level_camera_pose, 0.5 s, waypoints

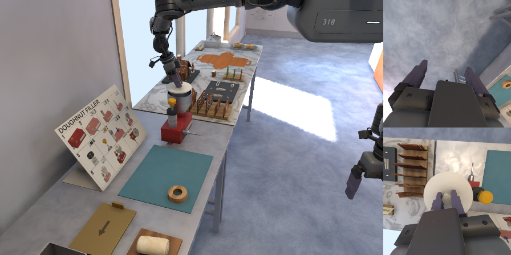R -61 573 1285, 37 93 -1, -5 1 -100, 23. L 474 557 543, 0 100 0, -100 0 5, 94. Base. Camera 827, 0 54 84, 100 0 0
R485643571537593499495501400023 L619639386500600500400500505094 B500500500

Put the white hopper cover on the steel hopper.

R485647571537593498495499400000
